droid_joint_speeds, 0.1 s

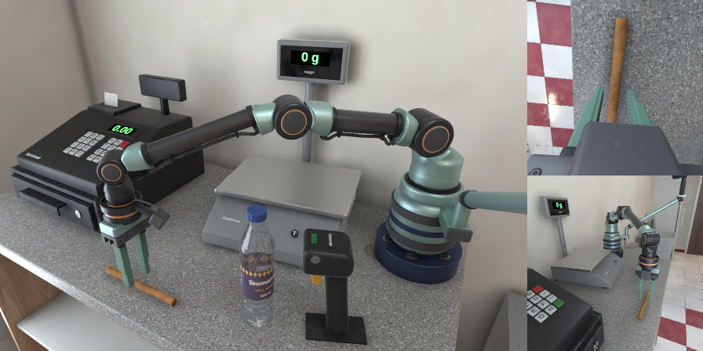R joints -22 75 33 72 39, 546 226 38, 0 0 -100, -28 -96 0, 30. Camera 182 692 530, 20 -87 -46, -97 -23 0

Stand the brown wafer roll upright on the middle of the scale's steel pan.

[0.00, 0.00, 0.00, 0.00, 0.00, 0.63]
